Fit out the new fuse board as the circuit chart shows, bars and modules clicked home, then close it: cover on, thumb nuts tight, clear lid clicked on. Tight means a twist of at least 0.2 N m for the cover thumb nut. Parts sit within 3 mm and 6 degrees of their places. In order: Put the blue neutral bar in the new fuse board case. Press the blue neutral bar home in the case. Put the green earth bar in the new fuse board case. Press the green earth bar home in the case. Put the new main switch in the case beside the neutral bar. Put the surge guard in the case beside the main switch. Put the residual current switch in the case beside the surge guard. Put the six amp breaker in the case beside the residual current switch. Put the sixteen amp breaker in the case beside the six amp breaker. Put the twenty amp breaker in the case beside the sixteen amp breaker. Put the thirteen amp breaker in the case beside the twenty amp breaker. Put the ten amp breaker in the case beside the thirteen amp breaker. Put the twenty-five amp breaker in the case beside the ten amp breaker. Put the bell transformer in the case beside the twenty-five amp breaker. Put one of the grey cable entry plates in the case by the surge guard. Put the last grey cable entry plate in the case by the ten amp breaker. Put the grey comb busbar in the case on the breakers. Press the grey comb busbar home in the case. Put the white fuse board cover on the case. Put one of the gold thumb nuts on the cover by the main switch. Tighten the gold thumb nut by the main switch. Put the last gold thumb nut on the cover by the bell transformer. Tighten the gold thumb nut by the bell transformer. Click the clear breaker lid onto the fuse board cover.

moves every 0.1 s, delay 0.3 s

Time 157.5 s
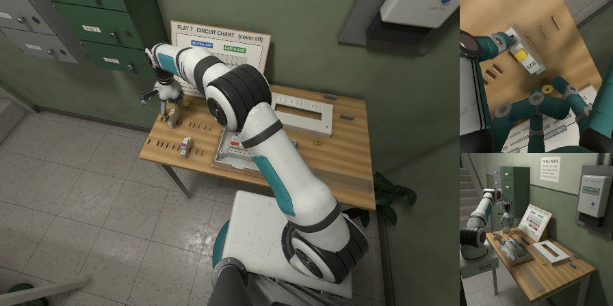C563 R437668389489599502524500597061t500441646i611464630m517523649r483523649l520507593e504571311

Rm498498499
hold
R501499499
R501503499
R501508500
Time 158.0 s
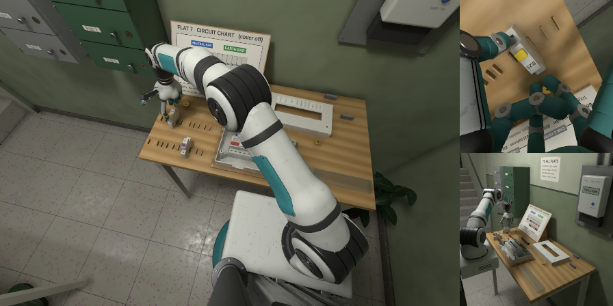C563 R437668389489599502524500597045t500441646i611464630m510513647r490513647l520507593e504571311

R501512500501499500500
R501513500
R501511498
R500507497
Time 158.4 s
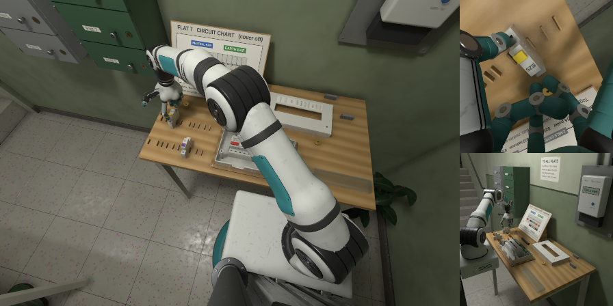C563 R437671389489599503524500597045t500441646i611464630m510513647r490513647l520507593e504572311

hold
hold
R501499498
hold
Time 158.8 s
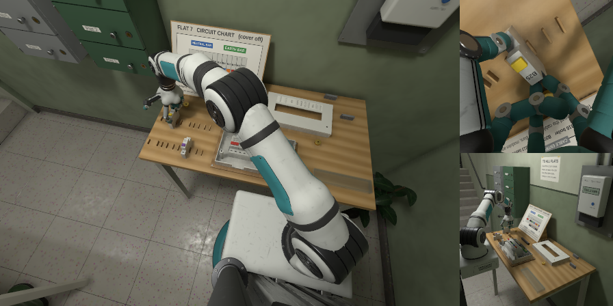C563 R437675389489599503523500597045t500441646i611464630m510513647r490513647l520507593e503574312

Rt500511501m494492499r506493499
Rt500514500
Rt500512500r506493499
Rt500507500
Rt500510499m496496498
Rt500514498m493493495r503497498
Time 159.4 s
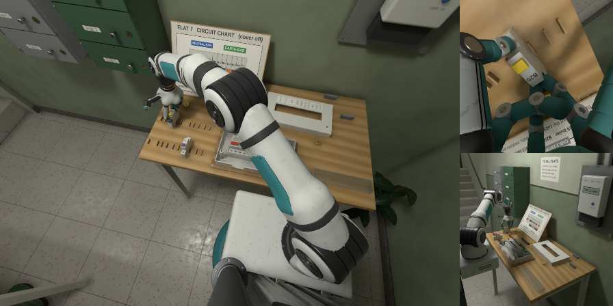C563 R437676388489599503523500597033t500449647i611464630m507509647r493509647l520507593e503574312

Rt500517496m491490493r505494496
R501499499t500519495m489487490r507491493
Rt500520493m488484488r510488490
Rt500522492r512486489
hold
